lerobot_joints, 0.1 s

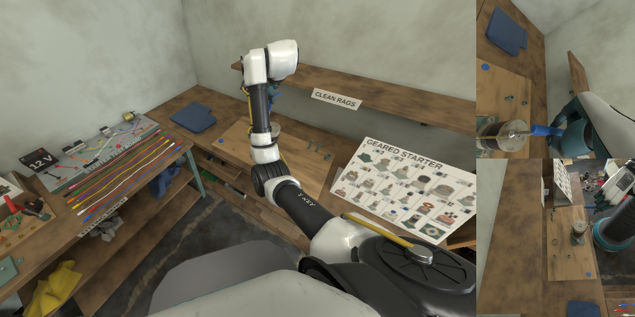R joints 51 -1 98 -17 -104 -22, 578 -296 403, 8 -40 -91, 100 8 5, 0, tips 15 36 125, 16 57 126, 7 45 62, -10 43 56, -22 42 51. Torso joints 426. Base. Head -15 50. Camera 69 -24 724, 62 -17 -77, -27 -96 0
{"j1.pos": 51.0, "j2.pos": -0.5, "j3.pos": 97.5, "j4.pos": -16.6, "j5.pos": -104.1, "j6.pos": -22.5, "grip.pos": 0, "thumb_x.pos": 14.6, "thumb_y.pos": 36.0, "thumb_z.pos": 124.8, "index_x.pos": 15.8, "index_y.pos": 57.5, "index_z.pos": 125.6, "middle_x.pos": 6.9, "middle_y.pos": 44.8, "middle_z.pos": 62.4, "ring_x.pos": -10.0, "ring_y.pos": 42.9, "ring_z.pos": 55.8, "little_x.pos": -22.0, "little_y.pos": 41.9, "little_z.pos": 51.0, "t1.pos": 425.7, "forward.pos": 0.0, "left.pos": 0.0, "turn_left.pos": 0.0, "pan.pos": -15.5, "tilt.pos": 49.8}

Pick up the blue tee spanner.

{"j1.pos": 51.0, "j2.pos": -0.4, "j3.pos": 97.9, "j4.pos": -16.5, "j5.pos": -104.4, "j6.pos": -22.6, "grip.pos": 0, "thumb_x.pos": 14.4, "thumb_y.pos": 44.7, "thumb_z.pos": 121.6, "index_x.pos": 17.5, "index_y.pos": 48.8, "index_z.pos": 122.5, "middle_x.pos": 6.8, "middle_y.pos": 44.8, "middle_z.pos": 62.3, "ring_x.pos": -10.1, "ring_y.pos": 43.1, "ring_z.pos": 55.6, "little_x.pos": -21.6, "little_y.pos": 41.9, "little_z.pos": 51.1, "t1.pos": 425.7, "forward.pos": 0.0, "left.pos": 0.0, "turn_left.pos": 0.0, "pan.pos": -15.5, "tilt.pos": 49.9}
